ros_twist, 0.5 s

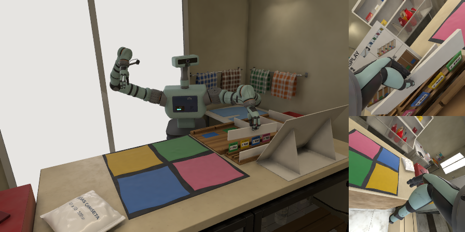R 441 -332 348, 0 0 -100, 100 0 0, 81, tips 13 -10 103, 18 89 104, 3 90 105. L 603 381 125, 1 0 -100, -91 -41 -1, 4, tips 13 -32 105, 18 -48 106, 3 -49 106. Base. Camera 1800 81 589, -95 -9 -31, -8 100 -5

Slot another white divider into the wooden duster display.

right_twist: {linear: {x: 0.000, y: 0.000, z: 0.000}, angular: {x: 0.00, y: 0.00, z: 0.00}}
right_gripper: {position: 0.081}
right_thumb: {thumb_x: 0.000, thumb_y: 0.000, thumb_z: 0.000}
right_index: {index_x: 0.000, index_y: 0.000, index_z: 0.000}
right_middle: {middle_x: 0.000, middle_y: 0.000, middle_z: 0.000}
left_twist: {linear: {x: -0.058, y: -0.035, z: 0.000}, angular: {x: 0.00, y: 0.00, z: -0.32}}
left_gripper: {position: 0.000}
left_thumb: {thumb_x: 0.000, thumb_y: 0.000, thumb_z: 0.000}
left_index: {index_x: 0.000, index_y: 0.000, index_z: 0.000}
left_middle: {middle_x: 0.000, middle_y: 0.000, middle_z: 0.000}
cmd_vel: {linear: {x: 0.000, y: 0.000}, angular: {z: 0.000}}
